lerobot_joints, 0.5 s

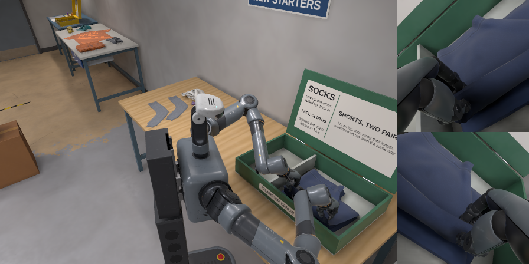R joints 54 74 -66 126 52 -56 52, 548 -144 61, -4 -1 -100, 92 38 -4, 2, tips 15 41 122, 25 59 125, 6 62 126, -13 54 122. L joints 95 48 -101 130 56 -85 130, 481 25 65, -2 -1 -100, -92 -38 2, 2, tips 16 -41 122, 25 -58 125, 6 -60 126, -13 -51 120. Torso joints 569. Base. Camera -74 -848 1076, 12 82 -56, 98 -18 -6
{"right_j1.pos": 54.3, "right_j2.pos": 74.0, "right_j3.pos": -65.7, "right_j4.pos": 126.2, "right_j5.pos": 51.5, "right_j6.pos": -56.0, "right_j7.pos": 52.4, "right_grip.pos": 2, "right_thumb_x.pos": 15.1, "right_thumb_y.pos": 41.4, "right_thumb_z.pos": 121.8, "right_index_x.pos": 24.6, "right_index_y.pos": 59.1, "right_index_z.pos": 125.1, "right_middle_x.pos": 5.6, "right_middle_y.pos": 61.5, "right_middle_z.pos": 125.7, "right_ring_x.pos": -13.2, "right_ring_y.pos": 53.8, "right_ring_z.pos": 121.5, "left_j1.pos": 95.1, "left_j2.pos": 48.1, "left_j3.pos": -101.0, "left_j4.pos": 129.8, "left_j5.pos": 55.6, "left_j6.pos": -85.4, "left_j7.pos": 130.0, "left_grip.pos": 2, "left_thumb_x.pos": 15.9, "left_thumb_y.pos": -41.4, "left_thumb_z.pos": 121.8, "left_index_x.pos": 24.5, "left_index_y.pos": -58.4, "left_index_z.pos": 125.3, "left_middle_x.pos": 5.6, "left_middle_y.pos": -60.4, "left_middle_z.pos": 125.9, "left_ring_x.pos": -12.9, "left_ring_y.pos": -50.8, "left_ring_z.pos": 120.0, "t1.pos": 569.1, "forward.pos": 0.0, "left.pos": 0.0, "turn_left.pos": 0.0}

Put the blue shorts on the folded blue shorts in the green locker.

{"right_j1.pos": 58.3, "right_j2.pos": 71.5, "right_j3.pos": -65.9, "right_j4.pos": 123.2, "right_j5.pos": 60.5, "right_j6.pos": -62.0, "right_j7.pos": 48.7, "right_grip.pos": 26, "right_thumb_x.pos": 17.2, "right_thumb_y.pos": 22.2, "right_thumb_z.pos": 123.4, "right_index_x.pos": 25.7, "right_index_y.pos": 69.5, "right_index_z.pos": 124.5, "right_middle_x.pos": 5.6, "right_middle_y.pos": 68.8, "right_middle_z.pos": 124.0, "right_ring_x.pos": -14.6, "right_ring_y.pos": 68.3, "right_ring_z.pos": 120.4, "left_j1.pos": 94.2, "left_j2.pos": 50.5, "left_j3.pos": -97.4, "left_j4.pos": 128.0, "left_j5.pos": 63.2, "left_j6.pos": -81.6, "left_j7.pos": 124.2, "left_grip.pos": 24, "left_thumb_x.pos": 17.2, "left_thumb_y.pos": -23.5, "left_thumb_z.pos": 123.9, "left_index_x.pos": 25.6, "left_index_y.pos": -68.7, "left_index_z.pos": 124.6, "left_middle_x.pos": 5.6, "left_middle_y.pos": -68.2, "left_middle_z.pos": 124.0, "left_ring_x.pos": -14.4, "left_ring_y.pos": -67.7, "left_ring_z.pos": 120.8, "t1.pos": 569.1, "forward.pos": -0.1, "left.pos": 0.0, "turn_left.pos": 0.0}
